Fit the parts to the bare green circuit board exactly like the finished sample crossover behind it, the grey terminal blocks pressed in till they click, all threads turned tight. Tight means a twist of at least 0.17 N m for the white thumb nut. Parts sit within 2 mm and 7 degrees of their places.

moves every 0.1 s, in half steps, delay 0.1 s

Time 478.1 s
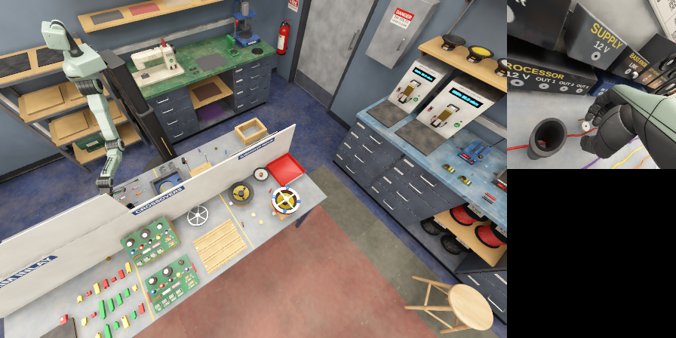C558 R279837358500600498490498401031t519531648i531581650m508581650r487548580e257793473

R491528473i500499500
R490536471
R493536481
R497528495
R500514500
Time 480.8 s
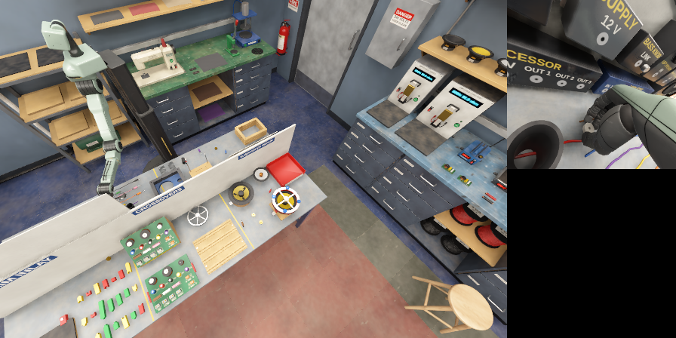C558 R277846352500600498490498401016t520538648i531574650m508573650r487548574e256790468

R495426503
R486408511t501512497r500501497
R464416529499498503500
R437440550499498505500r500501497
R414462566499500505500
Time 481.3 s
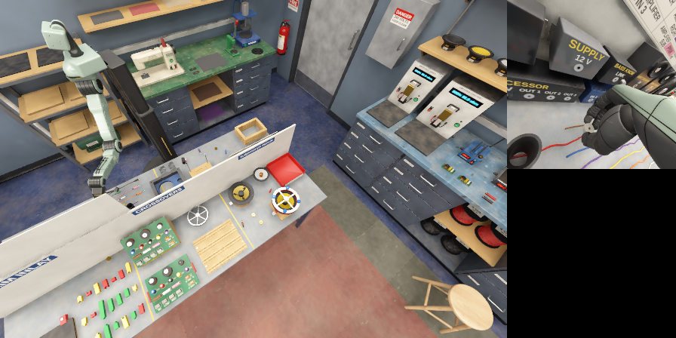C558 R274826355499600496491496400016t520538648i531573650m507573650r487549570e255791469

R400472574496500505500
R392476581496498505500r500502499
R392476584497498507500
R392478581497500507500
R391478582497500507500
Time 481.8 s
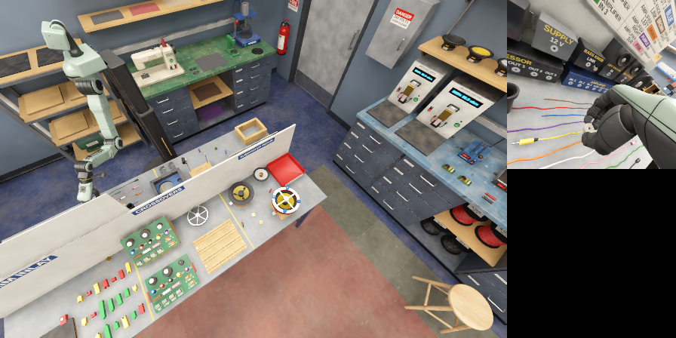C558 R250818373495600492492492401016t520538648i531573650m507573650r486551568e244803486

R389478583497498507500
R392478584497498507500
R392478584497500507500
R391476582497500507500
R391478582497500507500
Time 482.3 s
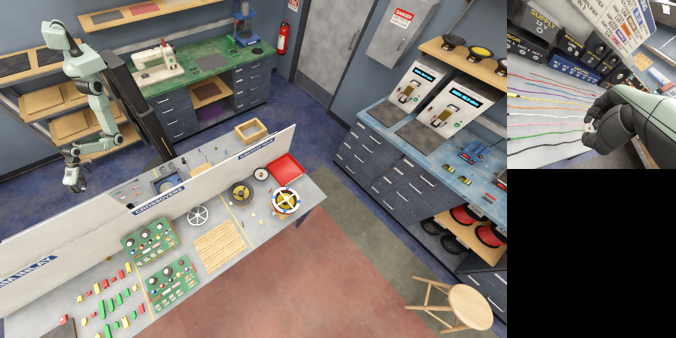C558 R217810397490598486494485401016t520538648i531573650m507573650r486552567e236809503

R394478580497500507500
R396478579497500507500
R397478578497500507500t500512497
R401480576497500507500
R399480577497500507500
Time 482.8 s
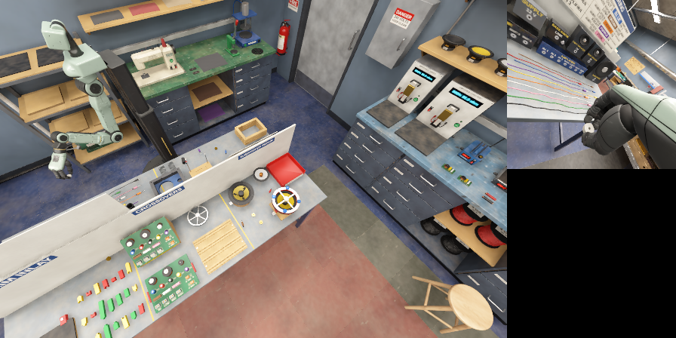C558 R189804419485597481496480402016t519538648i531573650m507573650r486552567e230810513

R398478575497500507500
R407482570499500505500
R421484559499500505500
R443488541
R466494525
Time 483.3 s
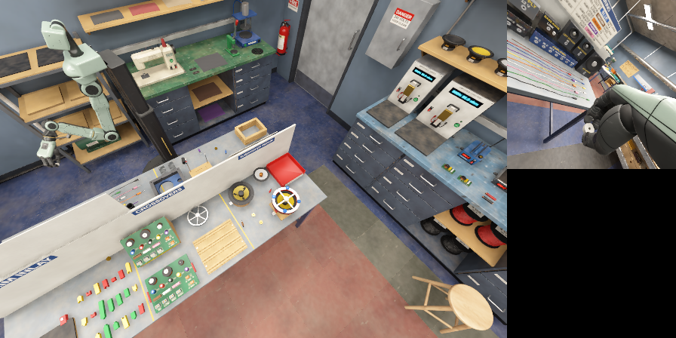C558 R165799436480595478497477403016t519538648i531573650m507573650r486552567e221809516

R484498512501500502500
hold
hold
hold
hold
B497500500
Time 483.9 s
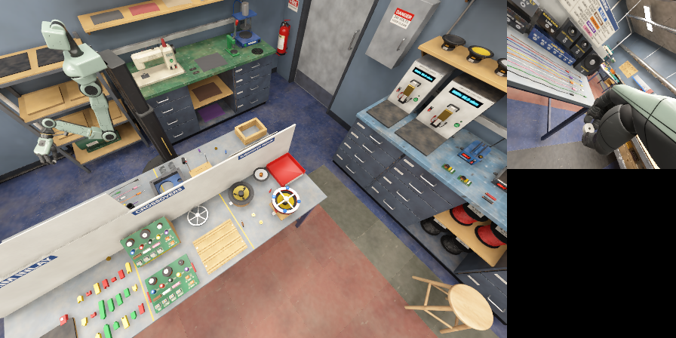C558 R159797441479595477498476403016t519538648i531573650m507573650r486552567e219809516

B493500499
B490500498
B486500497
R501498502 B482500496
B479500495
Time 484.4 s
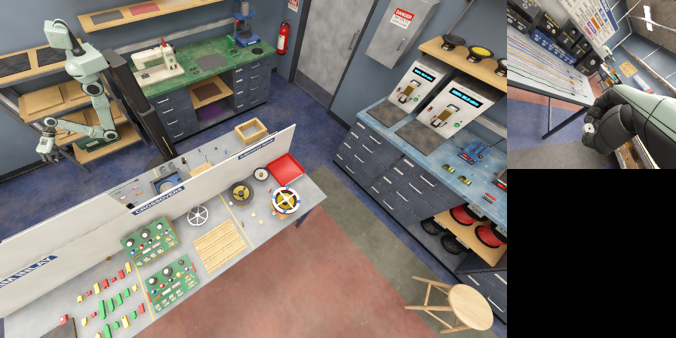C558 R161797445479595478497477403016t519538648i531573650m507573650r486552567e221809520

B476500494
B472500493
B469500493
B466500492
B462500492
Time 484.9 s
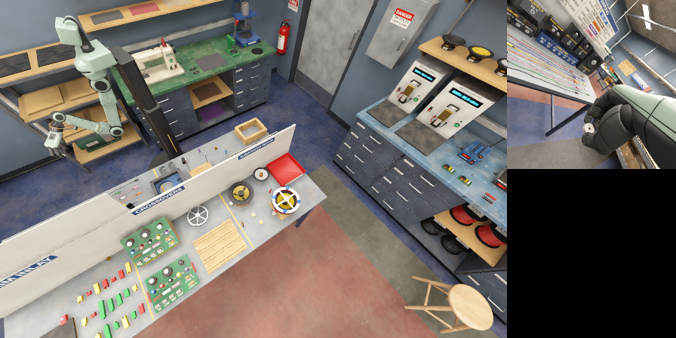C558 R169797457478595478495477403016t519538648i531573650m507573650r486552567e230809531

B459500491
B457501490
B454501489
B451501491
B449500491
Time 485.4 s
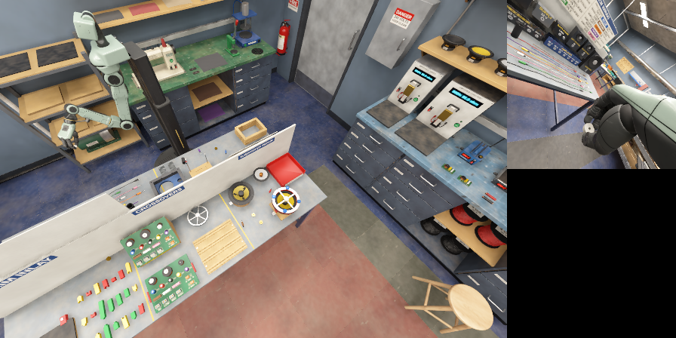C558 R181797477478595479492476403016t519538648i531573650m507573650r486552567e246809548

B447501490
B444501487
B442501488
B441501489
B439501488
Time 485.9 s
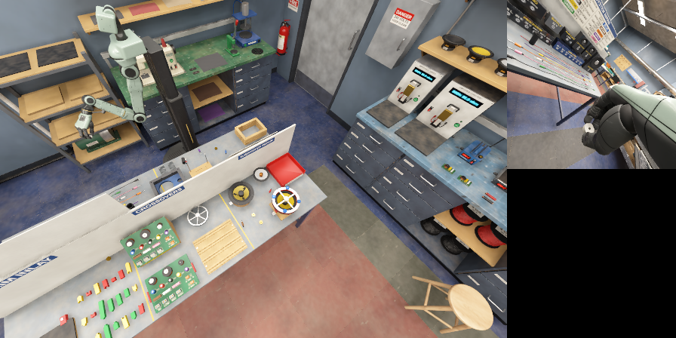C558 R199797502477595480488476404016t519538648i531573650m507573650r486552567e267809570

B438501487
B436501487
B435501487
B435501487
B434501486
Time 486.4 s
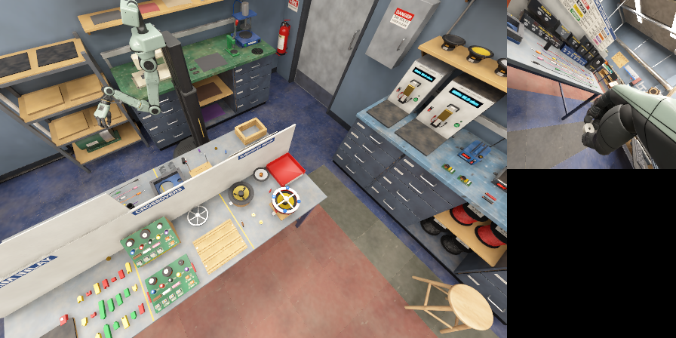C558 R222797530476595481483476404016t519538648i531573650m507573650r486552567e293809594

B433501486
B433501486
B433501486
B433501486
B433501486
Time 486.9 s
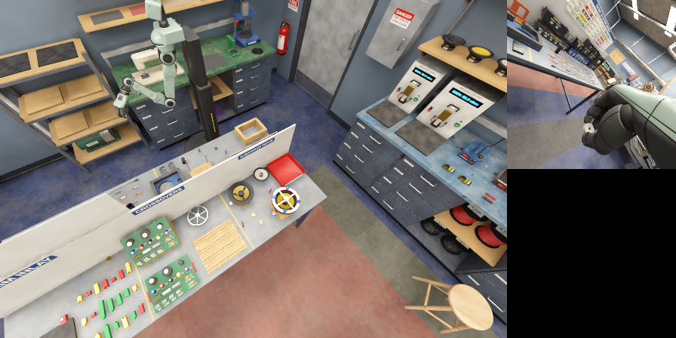C558 R244797555475595482478476405016t519538648i531573650m507573650r486552567e321809619

B434501487
B434501487
B435501487
B437501487
B439501487
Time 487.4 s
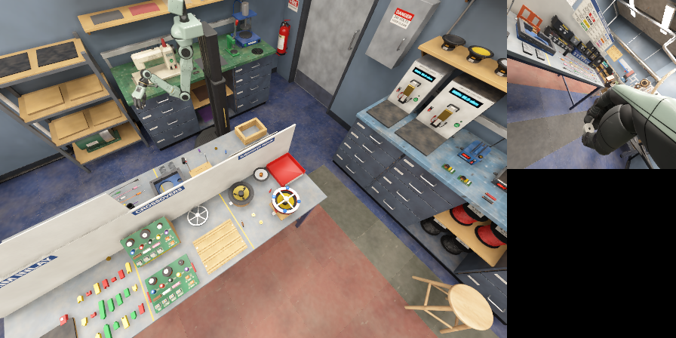C558 R271797582474595484473476407016t519538648i531573650m507573650r486552567e351809641

B439501487
B440501488
B443501489
B445500489
B447500489
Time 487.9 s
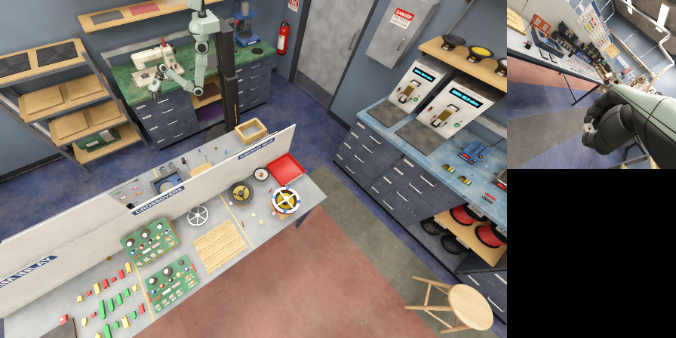C558 R298797608473595485468476408016t519538648i531573650m507573650r486552567e379809660

B449501488
B452501488
B455500491
B457500493
B460500491
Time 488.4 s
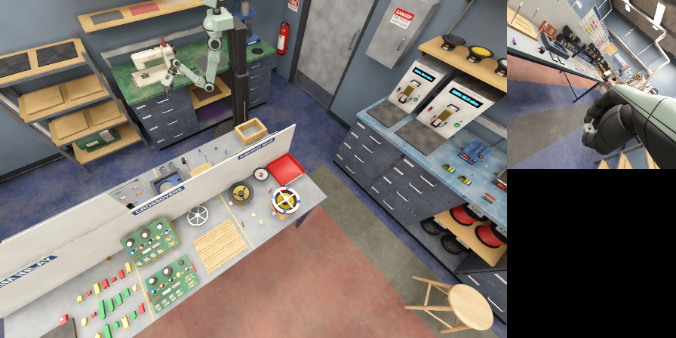C558 R320797626472595486464476410016t519538648i531573650m507573650r486552567e402809675

B463500491
B466500492
B469500493
B473500494
B476500494
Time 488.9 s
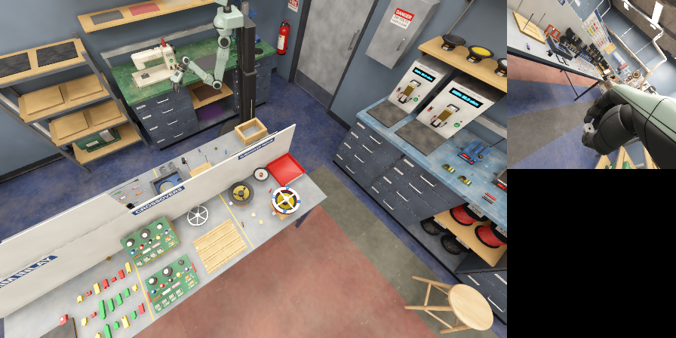C558 R336797638472595487461476411016t519538648i531573650m507573650r486552567e420809685

B480500495
B483500496
B487500497
B490500497
Rt502512497i498493498 B494500498
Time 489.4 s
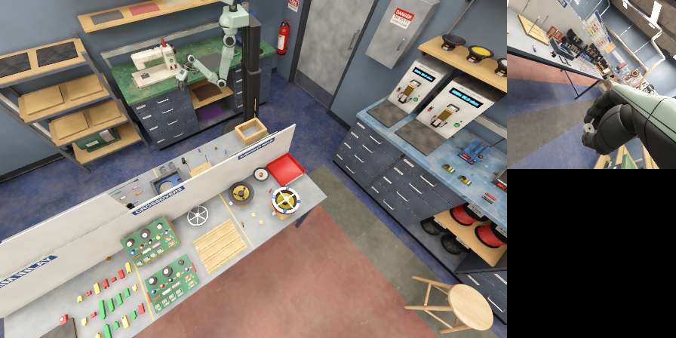C558 R345797645472595487460476411016t519538648i531573650m507573650r486552567e430809690

hold
B498500497
B495500493
B491500488
B487500483
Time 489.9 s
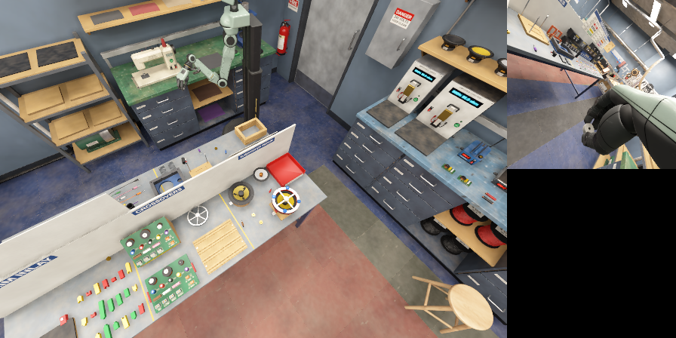C558 R346797647472595488459477412016t519538649i530573650m507573650r486552567e432809692

B483501477
R501500502 B480501472
B476501469
B473501465
R501498502 B470501460
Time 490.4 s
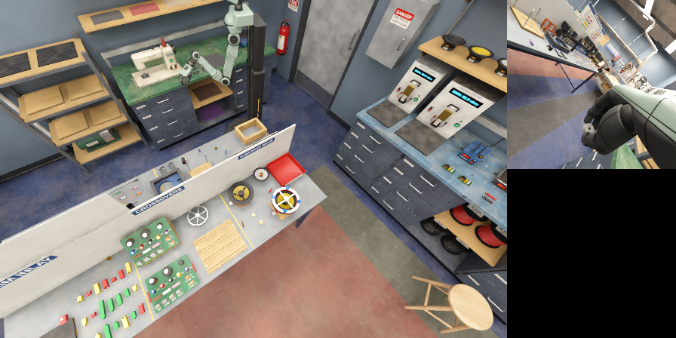C558 R350797661471595490452477416016t519538649i530573650m507573650r486552567e440809700

B467502455
B464502451
R503500501500502500500 B461502449
Rt500511497m501495498 B459502446
R502498499 B457502442
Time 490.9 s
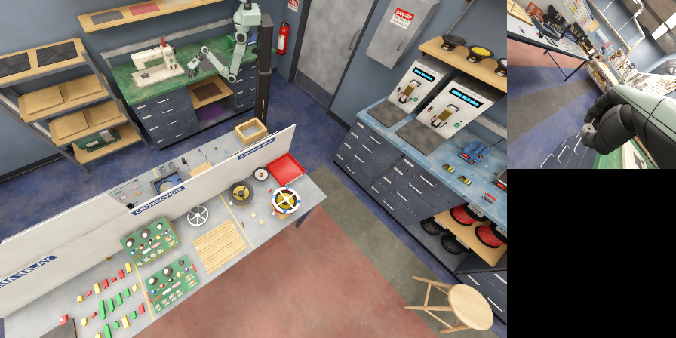C558 R364797693470595496436477427016t519538649i530573650m507573650r486552567e458809712

B455503439
B453503436
B452503435
B451503435
B450503433
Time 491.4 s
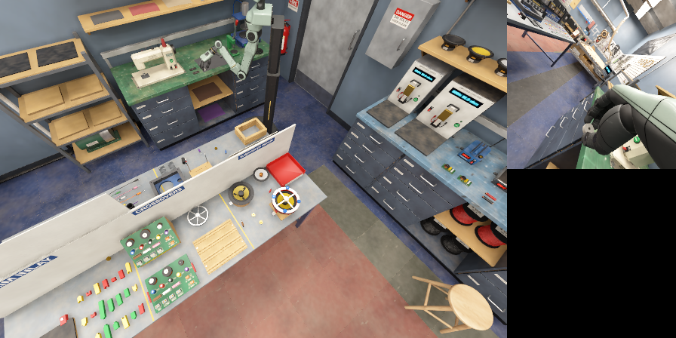C558 R386797724469595503422477442016t519538649i530573650m509573650r486552567e485809724

B449504432
B449504431
B449504432
B450504433
B450504434
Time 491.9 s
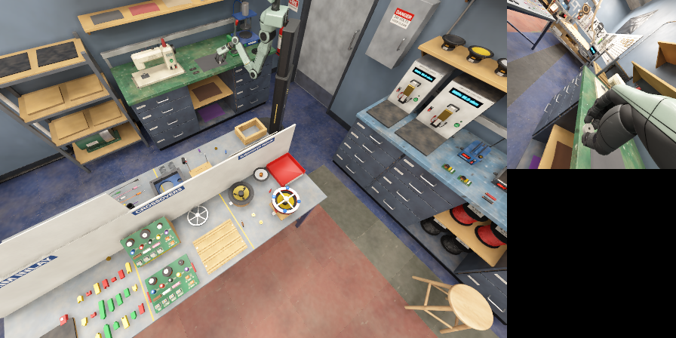C558 R421797755471595511409476465017t519538649i530573650m509573650r486552567e517809729

B451504436
B452503437
B454503439
B456503440
B458503443
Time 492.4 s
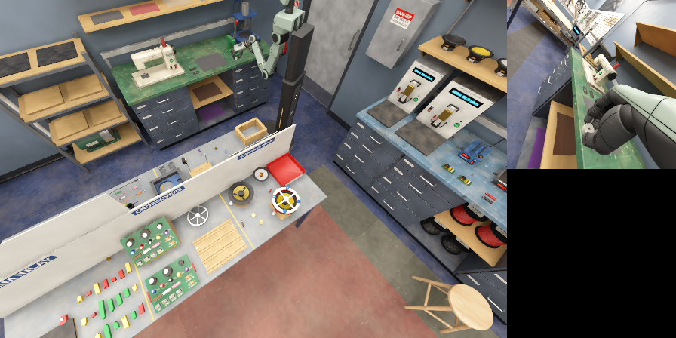C558 R467797776475595518403476492016t519538649i530573650m509573650r486552567e548809725

B460503447
B462503451
B465502456
B468502461
B471502464
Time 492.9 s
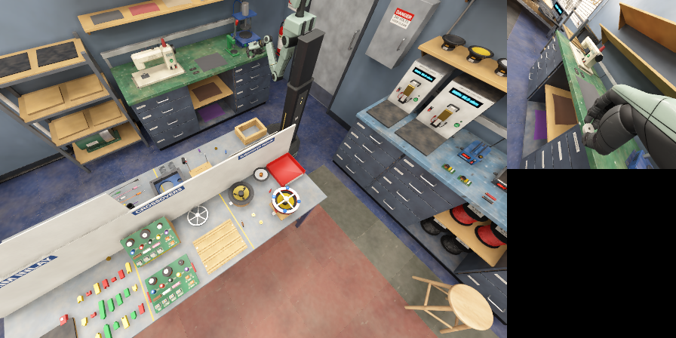C558 R504797784480595523404476512017t519538649i530573650m509573650r486552567e572809717

B474501469
B478501475
R497500499 B481501478
B485501482
R497502499 B489501487
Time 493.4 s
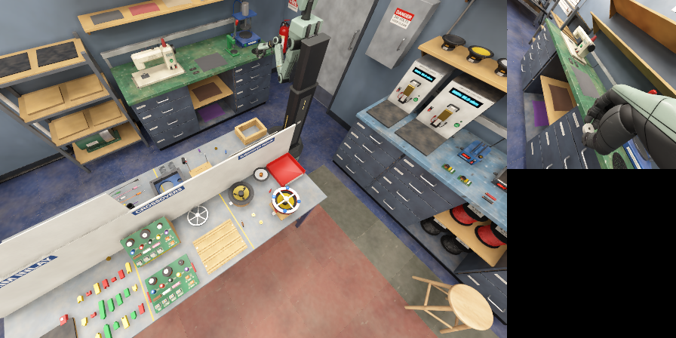C558 R527797784483595526406476525017t519538649i530573650m509573650r486552567e586809709

B492501491
B496501494
hold
hold
hold
